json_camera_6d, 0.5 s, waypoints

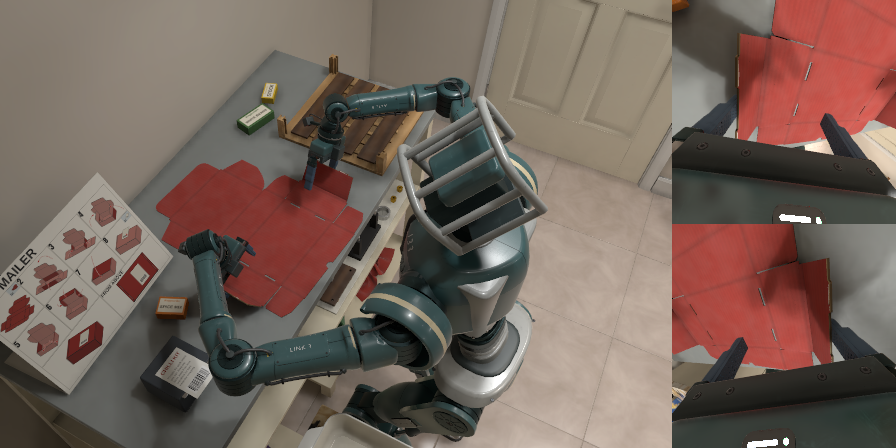R -43 -127 1725, -21 82 54, 50 -39 77, 110. L -241 119 1535, 21 34 92, 51 -84 20, 110. Base. Camera 1365, 0 -61 -79
{"right": {"position": [-0.043, -0.127, 1.725], "rotation": [-0.839, -0.431, 0.332, 0.504, -0.386, 0.773], "gripper": 0.110}, "left": {"position": [-0.241, 0.119, 1.535], "rotation": [-0.834, -0.428, 0.348, 0.512, -0.836, 0.196], "gripper": 0.110}, "base": [0.000, 0.000, 0.000]}

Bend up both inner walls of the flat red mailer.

{"right": {"position": [-0.046, -0.125, 1.718], "rotation": [-0.839, -0.431, 0.332, 0.503, -0.384, 0.774], "gripper": 0.110}, "left": {"position": [-0.238, 0.114, 1.536], "rotation": [-0.833, -0.433, 0.344, 0.514, -0.837, 0.190], "gripper": 0.110}, "base": [0.000, 0.000, 0.000]}
